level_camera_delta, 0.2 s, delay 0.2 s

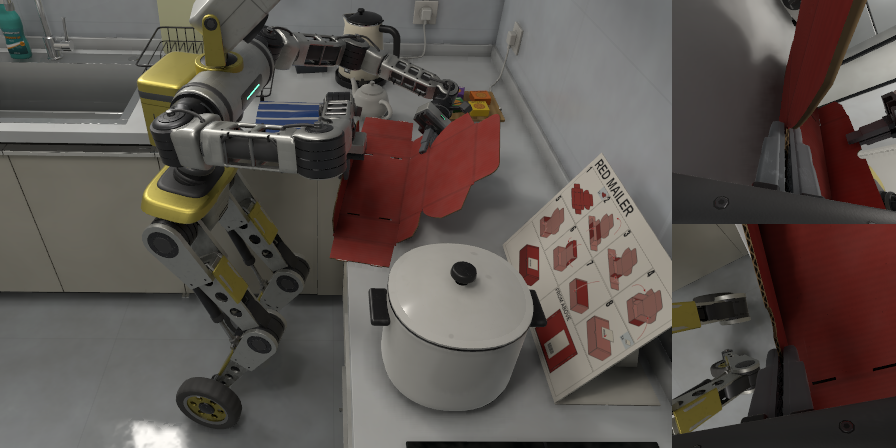R 37 806 1152, 8 98 19, 98 -4 -20, 2. L 252 807 1265, -34 34 -88, -74 -67 2, 2. Base. Camera 896, 1 64 77, 100 -2 0

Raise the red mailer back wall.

R511510520491507502498 L508515509485511472498 B500500500
